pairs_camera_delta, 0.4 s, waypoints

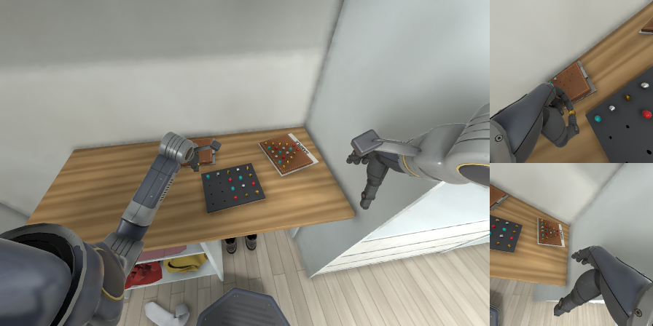R 247 35 398, 0 66 75, 18 -74 65, 96, tips 15 -12 123, 21 106 124, 4 106 125, -13 107 122, -28 104 102. L -186 12 714, 1 66 75, 20 73 -65, 1, tips 18 -34 106, 20 -57 108, 7 -44 65, -10 -40 58, -21 -40 52. Base. Camera 620, 0 -66 -75

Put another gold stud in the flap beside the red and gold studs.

R: position x=+0 y=+0 z=+0 rotation rx=-0.1 ry=+0.0 rz=+0.0 | L: position x=-33 y=-34 z=+17 rotation rx=+0.2 ry=-11.1 rz=-12.3 grip=-1 thumb thumb_x=+1 thumb_y=-10 thumb_z=-5 index index_x=+1 index_y=+10 index_z=-6 middle middle_x=+0 middle_y=-1 middle_z=-3 ring ring_x=+0 ring_y=-1 ring_z=-1 little little_x=+0 little_y=-1 little_z=-1 | base forward=+0 left=+0 turn_left=+0.0
